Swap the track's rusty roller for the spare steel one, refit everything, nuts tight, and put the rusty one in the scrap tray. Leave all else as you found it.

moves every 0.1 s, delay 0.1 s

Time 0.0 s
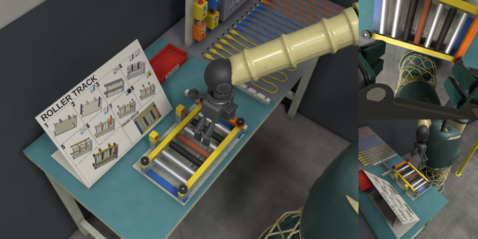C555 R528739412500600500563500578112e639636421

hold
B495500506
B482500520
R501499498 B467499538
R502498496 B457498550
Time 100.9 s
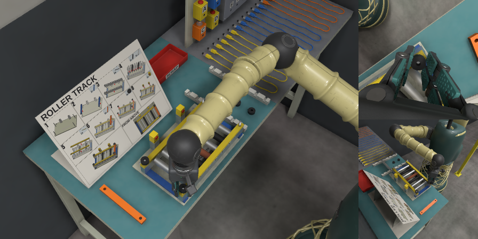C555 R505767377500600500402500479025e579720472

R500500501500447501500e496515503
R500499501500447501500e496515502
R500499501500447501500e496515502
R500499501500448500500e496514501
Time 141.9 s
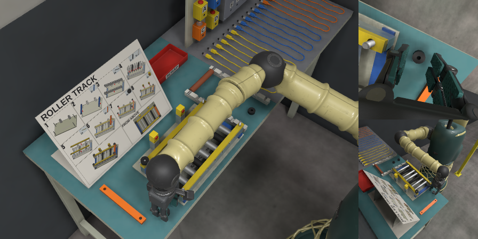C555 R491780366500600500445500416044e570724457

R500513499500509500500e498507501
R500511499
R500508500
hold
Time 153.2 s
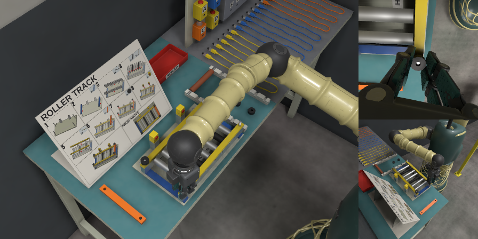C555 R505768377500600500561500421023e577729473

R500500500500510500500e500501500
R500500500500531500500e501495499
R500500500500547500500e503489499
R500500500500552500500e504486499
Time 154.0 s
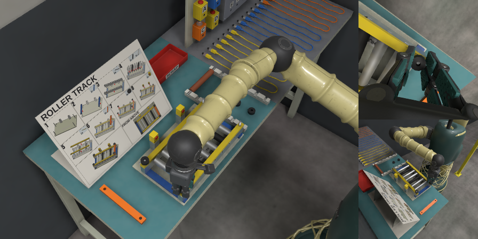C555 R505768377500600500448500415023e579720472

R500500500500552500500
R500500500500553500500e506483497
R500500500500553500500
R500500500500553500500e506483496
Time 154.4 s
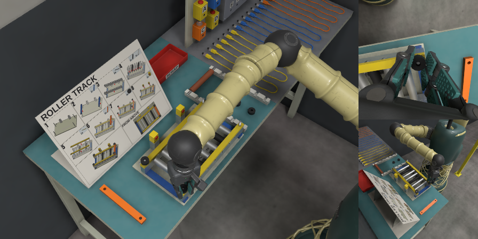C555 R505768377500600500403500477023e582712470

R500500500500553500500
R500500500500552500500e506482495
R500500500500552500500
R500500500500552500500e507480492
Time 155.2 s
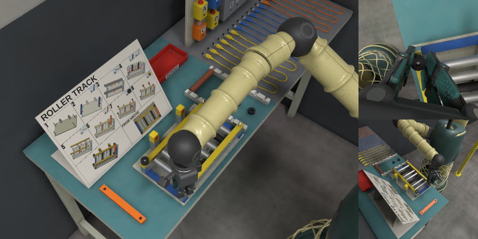C555 R505768377500600500481500598023e588695464

R500499499500555500500e509476485
R500499499500555500500
R500499499500555500500e510476483
R500499499500555500500
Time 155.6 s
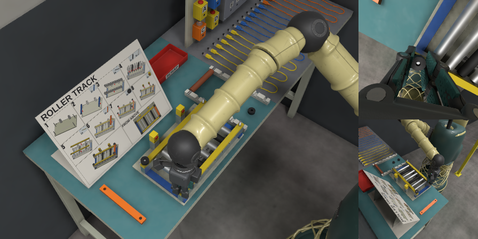C555 R505768378500600500560500580023e592684457

R500499499500555500500e511475479
R500499499500555500500
R500499499500555500500e511475474
R500499498500555500500
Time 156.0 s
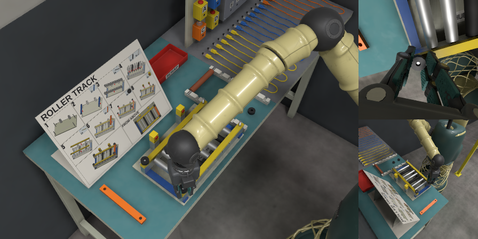C555 R505768378500600500600500509023e597673446

R500499498500555500500e512476469
R500499498500541500500
R500499498500518500500
R500499498500504500500
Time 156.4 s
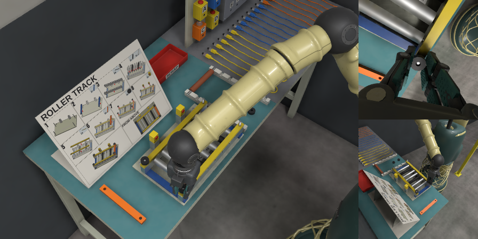C555 R505768378500600500588500453023e600666437

hold
R500499498500499500515
R500499498500499500511
R500499499
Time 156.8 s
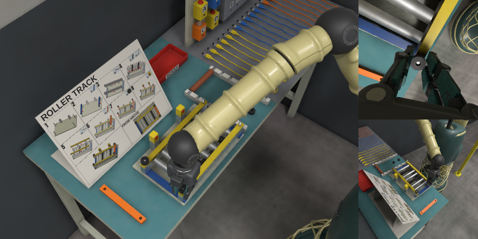C555 R505768377500600500588500453034e600666436

hold
hold
R500500500500485500500e497507511
R500500500500463500500e492517524
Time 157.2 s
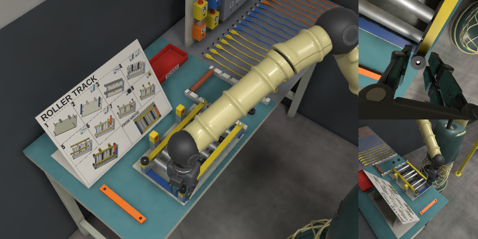C555 R505768377500600500592500461034e600667438

R500500501500449500500e489523530
R500500501501445500500e488525530
R500500499501445500500
R500501500500445500500e489526525
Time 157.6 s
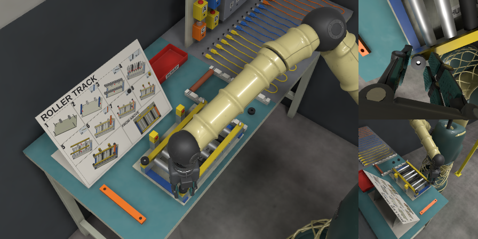C555 R505768377500600500592500539034e595677450

R500501500500445500500e489528525
R500501501500445500500
R500500499500445500500e489525519
R500500499500445500500e489527518
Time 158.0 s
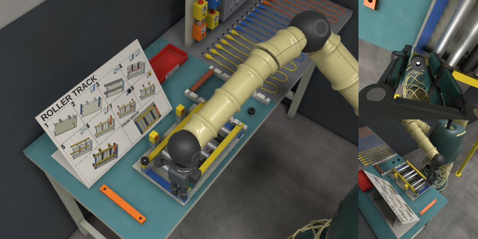C555 R505768377500600500533500594034e590688460

R500501501500445500500e490526515
R500501500500445500500e491524513
R500500499501446500500e491523511
R500500500501447500500
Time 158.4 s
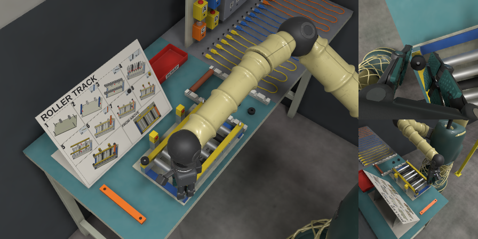C555 R505768377500600500452500588034e586699466

R500501500500447500500e493521509
R500500500500448500500e492523509
R500501500500448500500
R500501500501448500500e494519506
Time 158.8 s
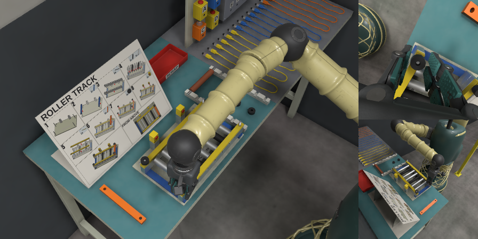C555 R505768378500600500404500528034e583708469

R501500499500447500500e493521505
R500500500500447500500e494519505
R500500500500448500500e494518504
R501500499500448500500e494517503
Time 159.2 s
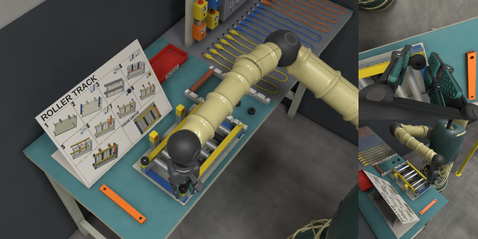C555 R505768377500600500413500450034e581716471

R500501500501447500500e495516502
R500501500500447500500e495516502
R500500500500448500500e495516502
R500500500500448500500e496514502
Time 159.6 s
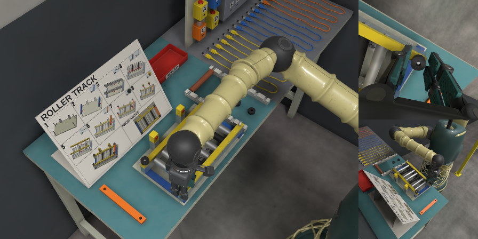C555 R505768377500600500475500403034e578724473

R500500500500448500500e496514501
R500500499500447500500e496514501
R500500500500449500500e496512500
R500500499500465501500
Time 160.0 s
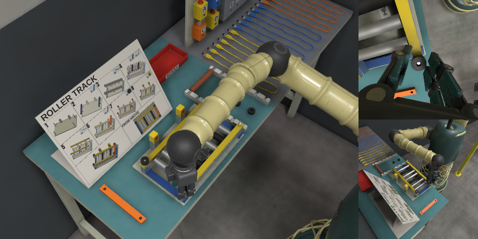C555 R505768378500600500551500414034e577729473

hold
R500500500500498500500
R500500500500500500480
hold
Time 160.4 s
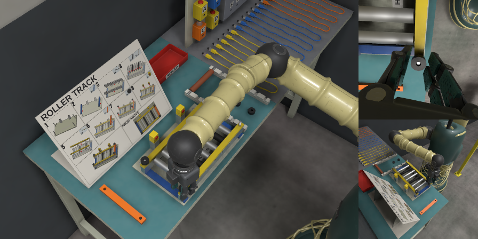C555 R505768377500600500561500421033e577730473

hold
hold
R500499500500502500500
R500499500500518500500e500498499
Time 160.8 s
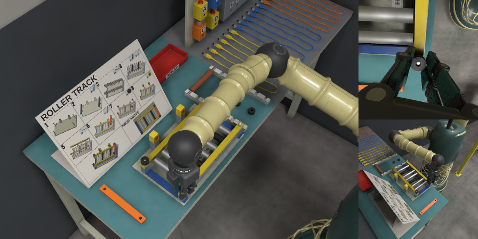C555 R505768377500600500560500420024e577730473

R500499500500539500500e501494499
R500499500500550499500
R500499500500552499500e504484498
R500499500500552500500e504487499
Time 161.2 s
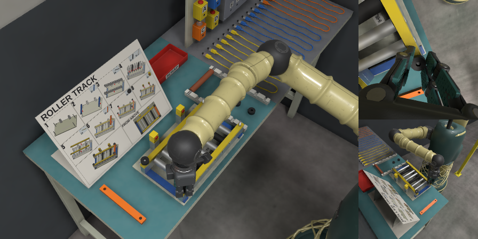C555 R505768377500600500497500400023e578725473

R500499500500553500500e504486498
R500499500500553500500e505484498
R500499500500552500500e504485497
R500499500500552500500
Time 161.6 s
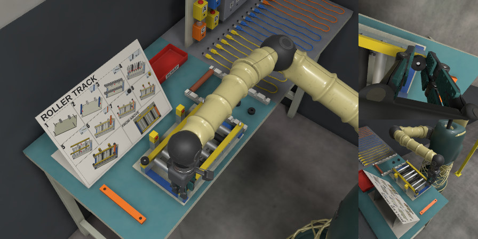C555 R505768377500600500427500432023e580719472

R500499500500553500500e506482497
R500499500500553500500
R500499500500553500500e506482496
R500499500500553500500
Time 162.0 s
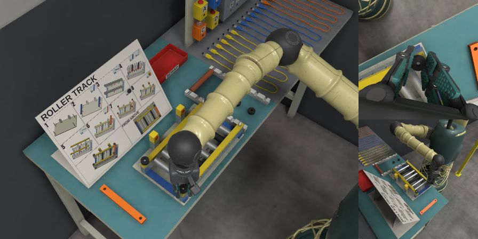C555 R505768377500600500400500505023e582711470

R500499500500552500500e507481494
R500499500500552500500e507482494
R500499500500553500500
R500499500500553500500e507479492
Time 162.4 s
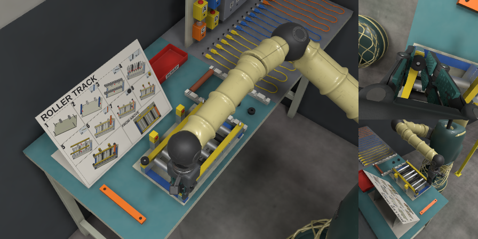C555 R505769377500600500434500575023e585702467

R500498500500553500500
R500498500500554500500e509477489
R500498499500555500500
R500498499500556500500e510476486
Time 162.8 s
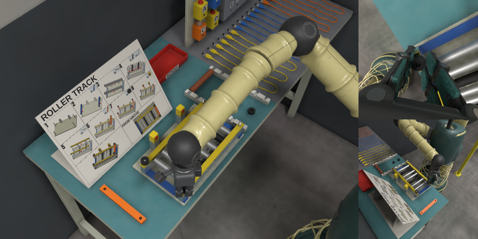C555 R505769377500600500510500600023e589692462

R500498499500555500500
R500498499500555500500e510475483
R500498499500555500500
R500498499500555500500e511474479
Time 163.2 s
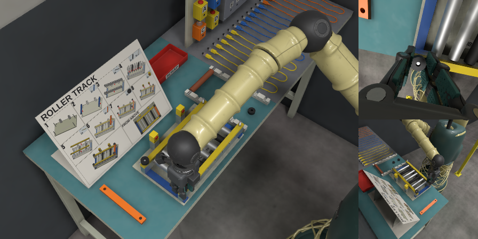C555 R505769378501600500581500559023e593681454

R500498499500555500500
R500498499500555500500e512475474
R500498498500555500500e512476472
R500498498500551500500e511478471
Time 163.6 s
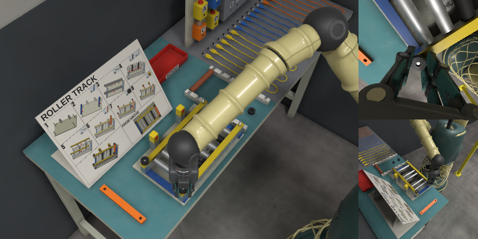C555 R505769378500600499598500480023e598671443

R500498498501532500500
R500498499501511500500
hold
R500498499500500500500
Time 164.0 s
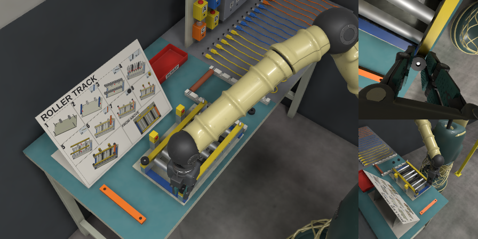C555 R505769378500600500588500453023e600667438

hold
R500498498500499500514
R500498498500499500510
hold
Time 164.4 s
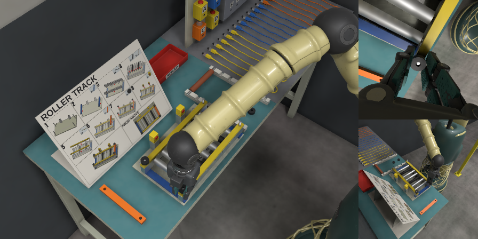C555 R505769377500600500588500453035e600667438

hold
R500500501500496500500
R500500501500477500500e495511516
R500500500500456500500e490520528
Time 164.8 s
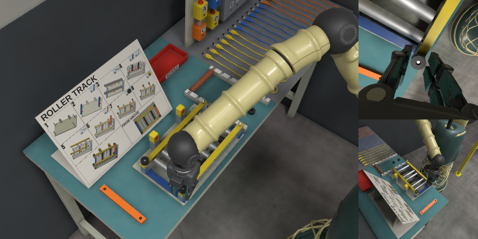C555 R505768377500600500594500466034e599669441

R500501501500446500500e488525531
R500501500500445500500e489525529
R500500500500445500500e489526526
R500500500500445500500e489526523
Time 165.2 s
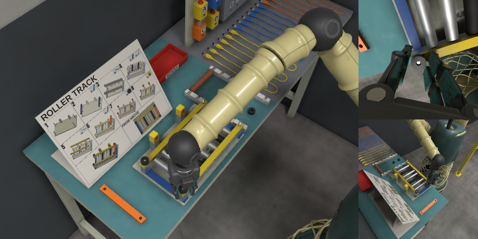C555 R505768377500600500589500546033e594680453

R500501500500445500500e490526521
R500501500501445500500e490526519
R500500500501445500500
R500500500500445500500e491524515
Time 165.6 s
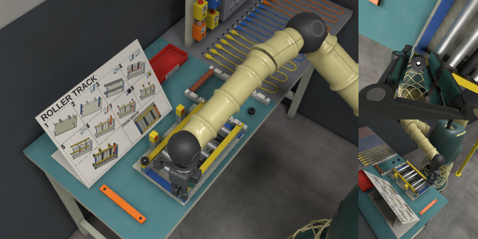C555 R505768377500600500525500597033e590690461

R500500499500445500500e490526515
R500501500500445500500e491525513
R500501500500446500500e492523511
R500500500501447500500e492522509
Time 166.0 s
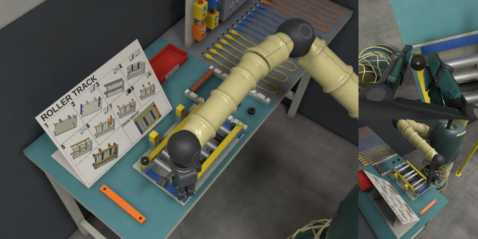C555 R505768377500600500445500584034e586701467

R500500500501448500500
R500501500500448500500e494520507
R501500500500448500500e493522507
R500501500500448500500
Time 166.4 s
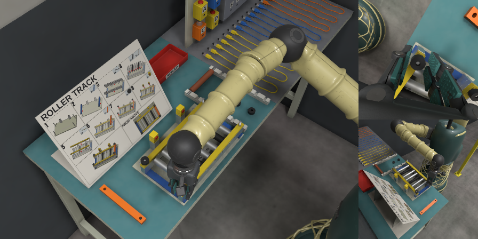C555 R505768378500600500402500520033e583710470

R500500499500447500500e494517504
R500500499500447500500e493520504
R500500501500448500500e494519504
R500501501501448500500e495517503
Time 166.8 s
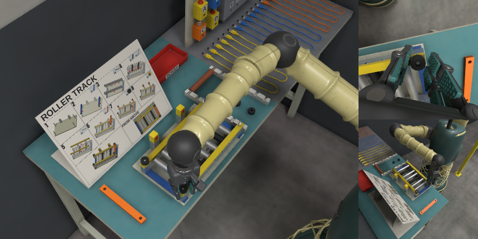C555 R505768378500600500417500444033e580718472

R501500499500447500500
R500500499500447500500e495516502
R500500500500448500500
R500501500500448500500e495516501
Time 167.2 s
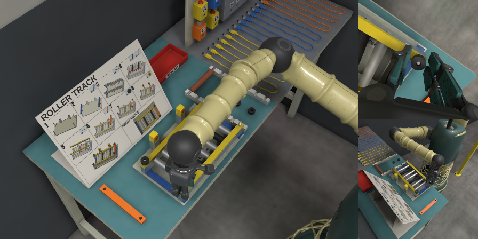C555 R505768377500600500483500402034e578724473

R500500499500448501500
R500501500500447500500e496515501
R500500500501454500500
R500500499500474500500
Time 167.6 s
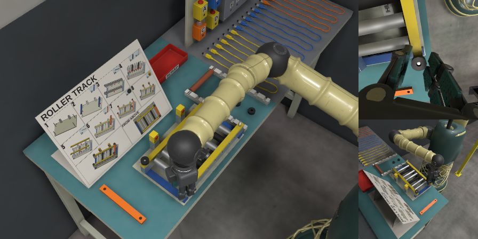C555 R505769377500600500555500416033e576730473

R501499499500492500500
hold
R500500500500500500480
hold
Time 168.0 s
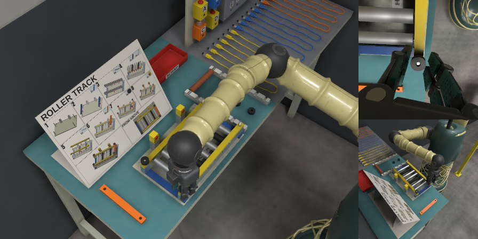C555 R505768377500600500561500421031e576730473

hold
hold
R500500500500507500500e499503500
R500500500500526500500
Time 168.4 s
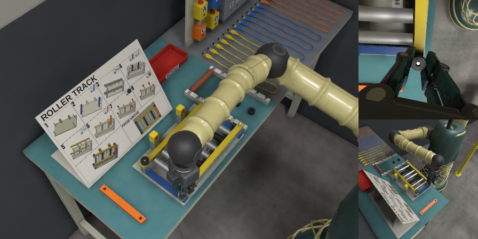C555 R505768377500600500558500418023e576731473

R500500500500542500500e503490500
R500500500500549500500e503489499
R500500500500551500500e504487499
R500500500500552500500e504486499
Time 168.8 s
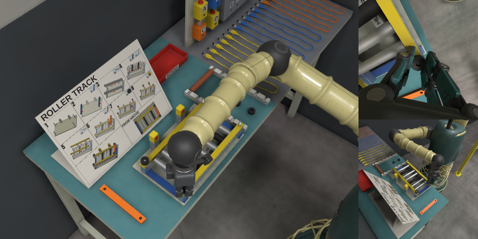C555 R505768377500600500492500400023e578726473

R500500500500553500500e504486499
R500500500500553500500
R500500500500553500500e506483498
R500500500500553500500e505486498
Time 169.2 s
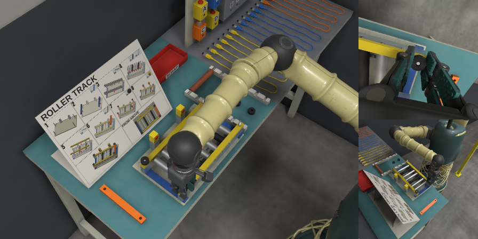C555 R505769377500600500423500436023e580719472

R500499500500553500500e505485497
R500499500500553500500
R500499500499553500500e506482496
R500499500500553500500e506483496
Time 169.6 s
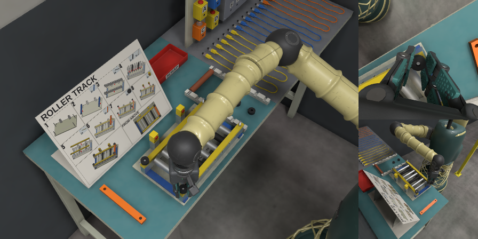C555 R505769377500600500401500511022e582711470

R500499500500553500500e506482495
R500499500500553500500
R500499500500553500500e508479493
R500499500500553500500
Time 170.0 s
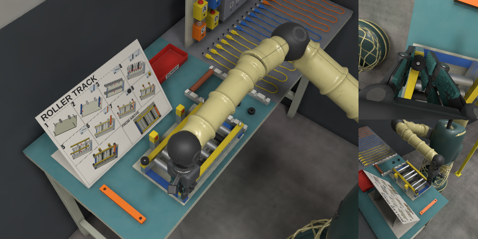C555 R505769377500600500439500579022e585703467

R500499500500553500500e508479491
R500499500500553500500
R500499500500553500500e508478488
R500499499500553500500
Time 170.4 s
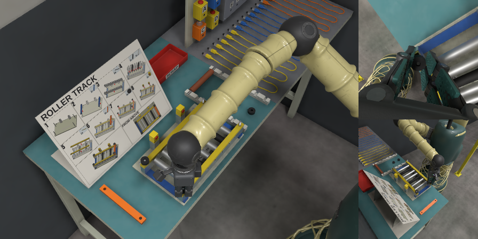C555 R505769377500600500515500599022e588693463

R500499499500553500500e509476485
R500499499500553500500e509478485
R500499499500553500500
R500499499500553500500e511475479
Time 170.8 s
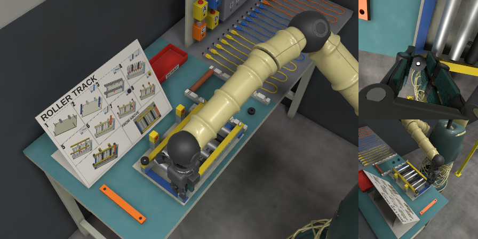C555 R505769378500600500581500558022e593682455

R500499499500554500500e511476479
R500499499500554500500e511475476
R500498499500554500500e511475473
R500498499500555500500e512475469
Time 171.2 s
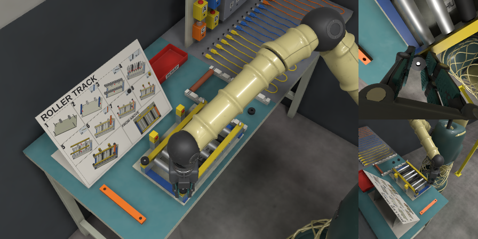C555 R505769378501600500599499484023e597673445

R500498498500552500500e512477469
R500498498501534501500
hold
R500497499500506500500
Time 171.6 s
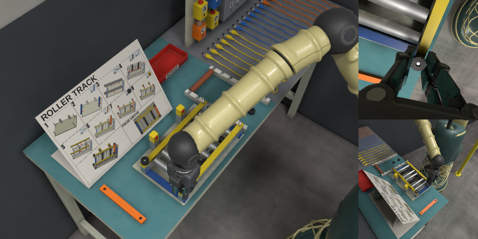C555 R505769378500600500581500441024e600667437

hold
hold
R500497499500503500516
hold
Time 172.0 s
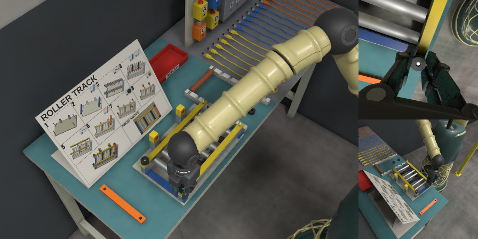C555 R505769378500600500580500440024e600666437

hold
hold
R499498500500500500500
R496484499500496500500e506493492
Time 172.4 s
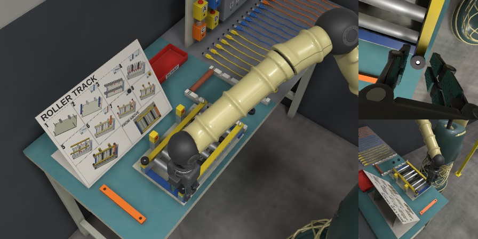C555 R505768377500600500579500438040e600666436

R490469498500490500500e505492490
R473472497500474500500e487511499
R455487497500458500505e466533505
R446499497500452500500e457544504
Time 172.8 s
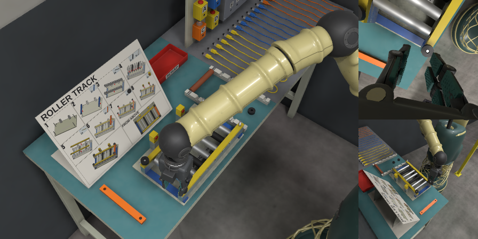C555 R494758376500600500596500472041e595671435

R448500495501452500500e457546498
R450500495501452501500e459545492
R450503496500453501500e462544485
R452510496500456501500e464545480
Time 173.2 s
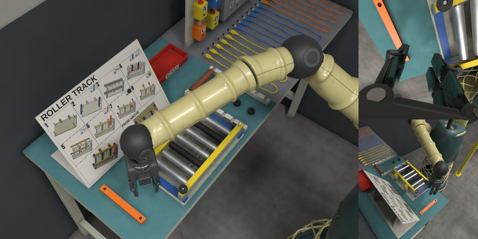C555 R471757374501600500591500541045e577690431

R456520496501459501500e467547478
R467528497501468501503
R482534498500483501500
R494527499500494501496
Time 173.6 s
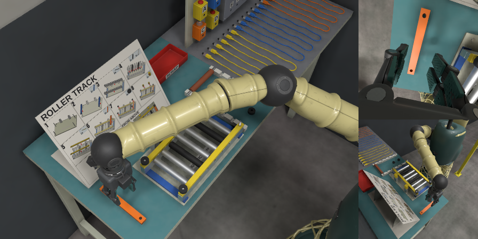C555 R457768373501600500564500577048e566706424

R499513500
hold
hold
hold
